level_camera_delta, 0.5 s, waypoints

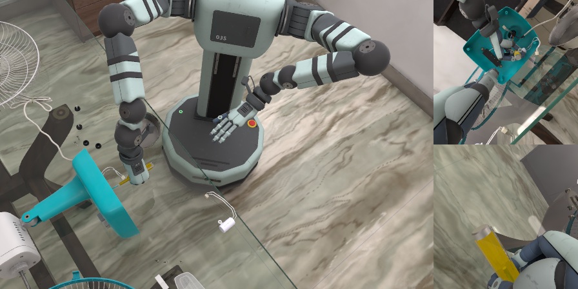R -136 1078 513, -32 91 27, 53 41 -74, 0, tips 14 35 103, 15 42 104, 5 39 52, -9 36 47. L 148 1032 659, -21 96 -20, 69 29 66, 25, tips 47 -87 62, 23 -122 80, 4 -126 89, -15 -121 82. Camera 1133, 9 86 51, 99 -11 0

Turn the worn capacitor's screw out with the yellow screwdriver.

R501500496464505472500t502529484i505474483m500499501r500500500 L500500500500500500501t500500501i500500500m500498497r500500500
